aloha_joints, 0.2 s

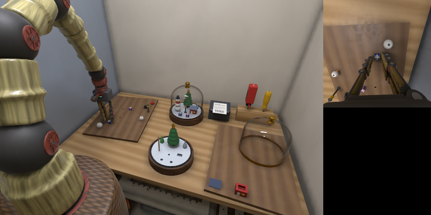R joints -17 22 41 82 0 34 15, 577 172 62, 0 0 -100, -4 100 0, 31. Torso joints 282. Base. Camera -164 -379 668, 81 24 -54, 27 -96 -3
[-0.305, 0.388, 0.721, 1.440, -0.003, 0.592, 0.269, 0.23, 0.282, 0.000, 0.000, 0.000]

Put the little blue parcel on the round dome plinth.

[-0.303, 0.387, 0.722, 1.442, -0.003, 0.592, 0.267, 0.23, 0.282, 0.000, 0.000, 0.000]
